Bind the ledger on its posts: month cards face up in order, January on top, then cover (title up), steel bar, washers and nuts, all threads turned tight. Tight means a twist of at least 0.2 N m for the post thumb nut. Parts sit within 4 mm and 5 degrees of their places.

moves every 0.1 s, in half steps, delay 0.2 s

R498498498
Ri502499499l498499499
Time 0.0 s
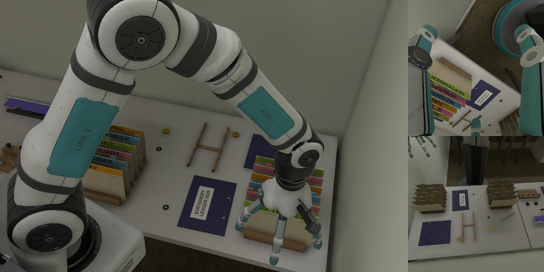C544 R544703392500600500416500554158t500410647i585472647m553573647r447573647l415472647e477567371

Ri510497495l490497495
Ri519494489l481494489
Ri518494489l482494489
Ri516495489l484495489
Ri512496491l488496491
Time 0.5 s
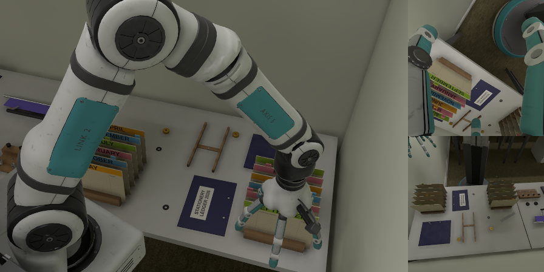C544 R544703392500600500416500554158t500410647i601467638m553573647r447573647l399467638e477567371

Ri507498494l493498494
Ri504499496l496499496
hold
B503500502
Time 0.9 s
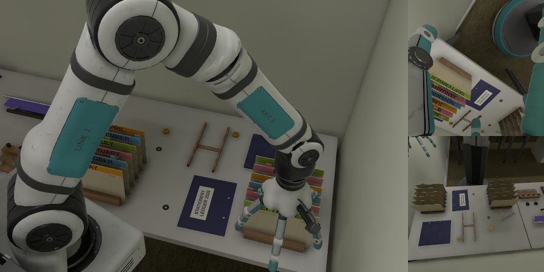C544 R544703392500600500416500554158t500410647i611464630m553573647r447573647l389464630e477567371

B510501509
B520502518
B529503525
B537504531
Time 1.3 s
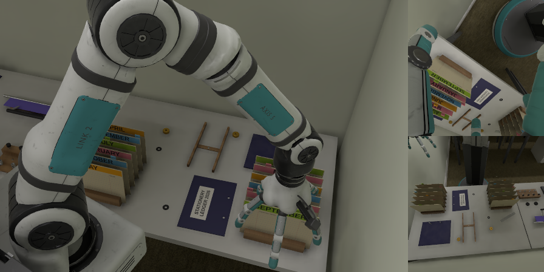C544 R544703398500600500414500552158t500410647i612464629m553573647r447573647l388464629e478567376

B542505537
B546505541
B547505542
B547505541
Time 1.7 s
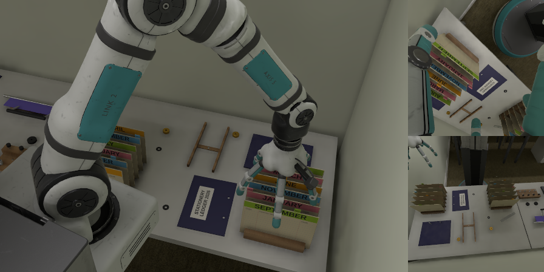C544 R546703428500600500409500542158t500410647i612464629m553573647r447573647l388464629e482567398

B544505539
B539505535
B532504529
B524502521
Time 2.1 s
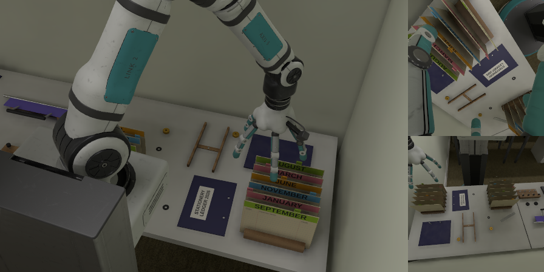C544 R544703459500600499405500531158t500410647i612464629m553573647r447573647l388464629e484567421

B514501513
hold
hold
hold
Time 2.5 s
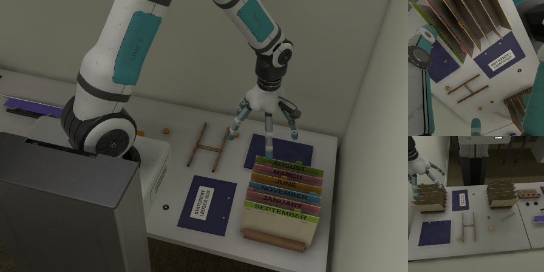C544 R542703470500600500404500527158t500410647i612464629m553573647r447573647l388464629e484566430

hold
hold
R500500502
hold
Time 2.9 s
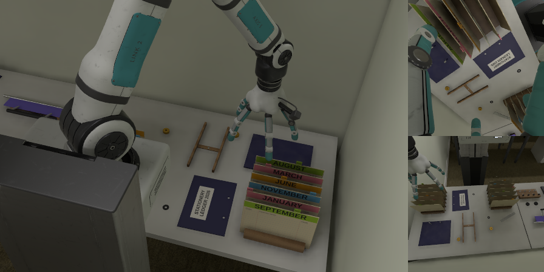C544 R542703470500600500404500527158t500410647i612464629m553573647r447573647l388464629e484567430

hold
R500500498500502500500
R503506506500510502500t500504500m498497500r502497500
R507516517498520502500t500507500m496494500r504494500
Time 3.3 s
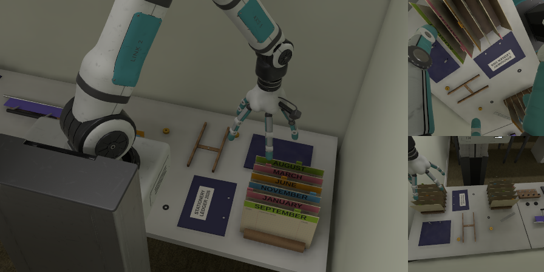C544 R542703470500600500404500527158t500410647i612464629m553573647r447573647l388464629e484567430

R514534536497538507500t500510500m494492500r506492500
R520550552495556509500t500511500m494492500r506492500
R523562559493564509500t500509500m494491500r506491500
R525564561493568509500t500507500m494491500r506491500
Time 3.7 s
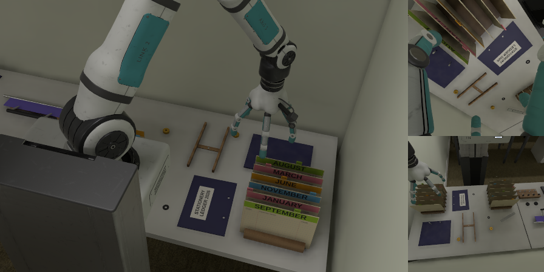C544 R545710477495600498415497553143t500421647i612464629m547564647r453564647l388464629e492573437

R525562561493570509500t500505500m494491500r506491500
R523562561491568509500t500505500m493491500r507491500
R523562561489568508500t500506500m493491500r507491500
R523564561487568508500t500507500m493491500r507491500
